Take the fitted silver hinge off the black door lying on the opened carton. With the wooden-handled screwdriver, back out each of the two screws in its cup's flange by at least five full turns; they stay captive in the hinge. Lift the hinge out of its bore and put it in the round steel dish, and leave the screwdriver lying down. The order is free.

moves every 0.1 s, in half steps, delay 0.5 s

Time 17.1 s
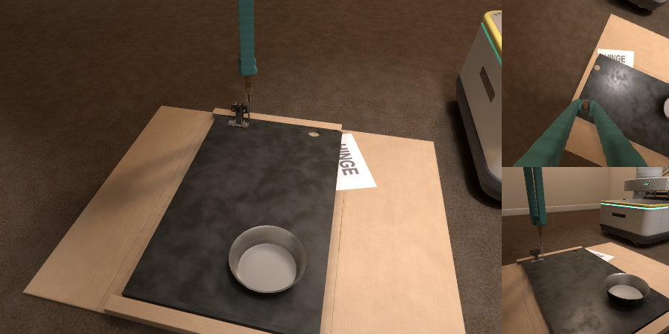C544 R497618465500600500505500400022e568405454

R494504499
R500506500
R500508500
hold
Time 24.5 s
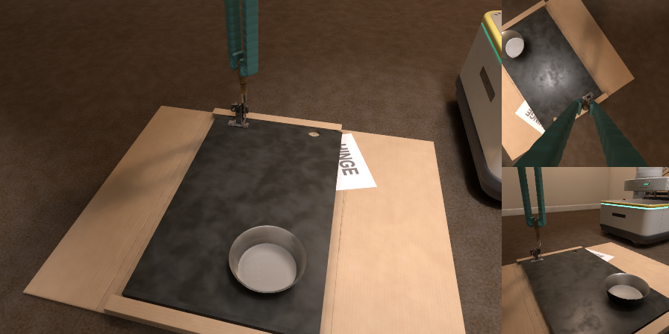C544 R494618466500600500448500586022e566407455

R501500498500586500500
R501498498500586500500
R500498500500584500500
R500500500500584500500
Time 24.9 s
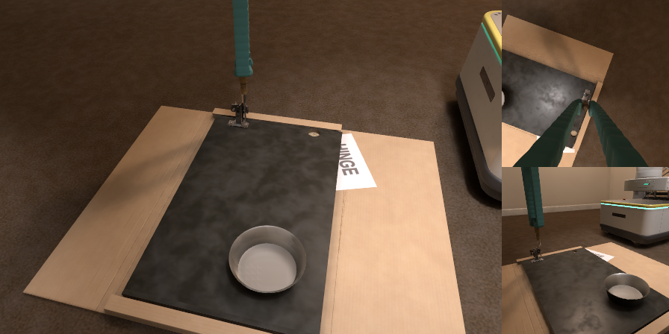C544 R494619466500600500508500600022e566407455

R501500498500584500500
R501500498500582500500
R500498500499582502500
R500500500499584502500
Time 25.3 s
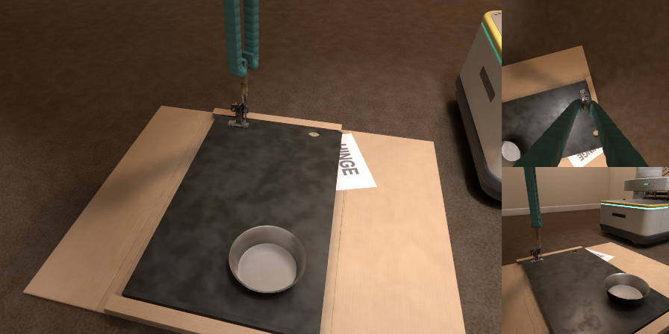C544 R495619466500600500565500576022e566407454

R501498498500586500500
R501500498500584500500
R498500499500584500500
R498500499500584500500
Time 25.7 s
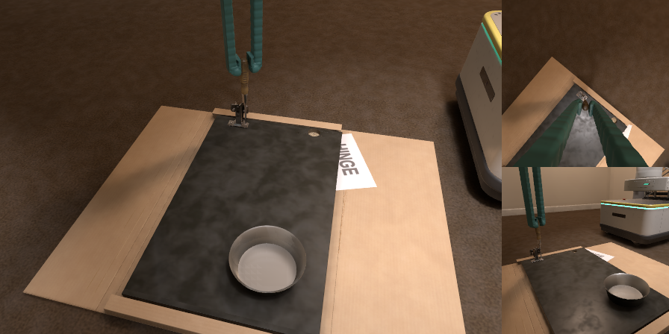C544 R495619465500600500597500525022e566407454

R498500499500584500500
R500498500500582500500
R500498500500582500500
R498498499500584500500
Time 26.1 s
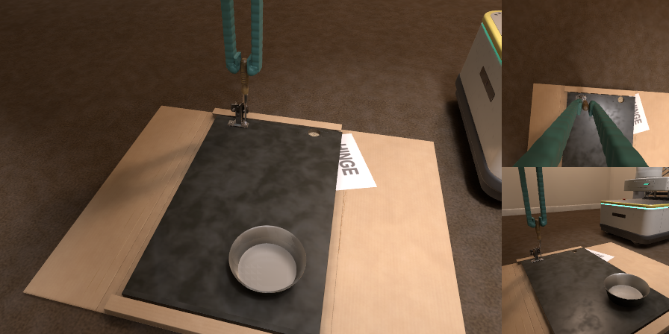C544 R495619465500600500594500465022e566407454

R498500499500582500500
R501506498500554500500
R503512499502518501500
R503510499502472501500
